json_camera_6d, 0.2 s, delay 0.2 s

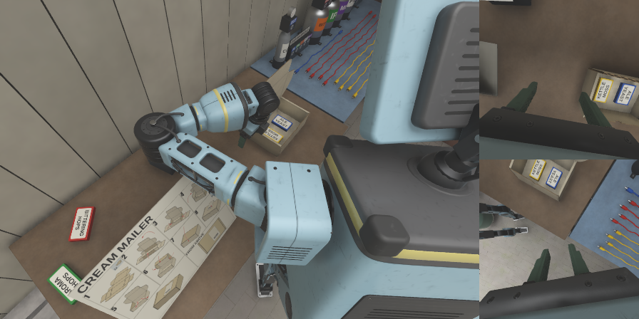R 508 -311 844, -26 48 84, -6 -87 48, 36. L 34 -82 858, -18 44 88, 62 -64 44, 82. Base. Camera 858, 7 -51 -86
{"right": {"position": [0.508, -0.311, 0.844], "rotation": [-0.964, -0.073, -0.255, -0.061, -0.874, 0.482], "gripper": 0.036}, "left": {"position": [0.034, -0.082, 0.858], "rotation": [-0.763, -0.626, 0.160, 0.622, -0.644, 0.445], "gripper": 0.082}, "base": [0.000, 0.000, 0.000]}

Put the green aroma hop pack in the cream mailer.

{"right": {"position": [0.508, -0.311, 0.844], "rotation": [-0.964, -0.073, -0.254, -0.061, -0.874, 0.482], "gripper": 0.036}, "left": {"position": [-0.075, -0.053, 0.845], "rotation": [-0.765, -0.590, 0.259, 0.637, -0.629, 0.447], "gripper": 0.082}, "base": [0.000, 0.000, 0.000]}
